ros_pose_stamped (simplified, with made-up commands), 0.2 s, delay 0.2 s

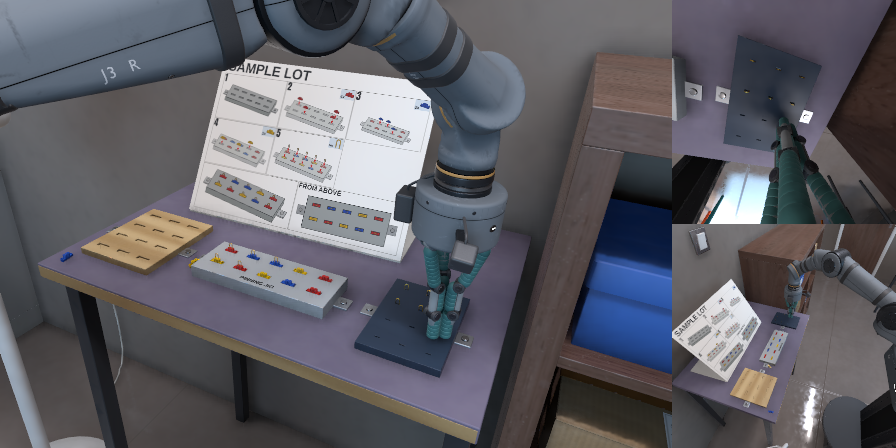R 616 -337 25, 0 0 -100, 87 -50 1, 2. Base. Camera 84 -426 441, 81 36 -46, 43 -90 4
pose: {position: {x: 0.6163, y: -0.3372, z: 0.0250}, orientation: {x: 0.865, y: 0.502, z: 0.001, w: 0.002}}
gripper: {position: 0.0023}
base: {forward: 0.0000, left: 0.0000, turn_left: 0.000}

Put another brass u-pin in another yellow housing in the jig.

pose: {position: {x: 0.6161, y: -0.3369, z: 0.0439}, orientation: {x: 0.865, y: 0.502, z: 0.001, w: 0.002}}
gripper: {position: 0.0000}
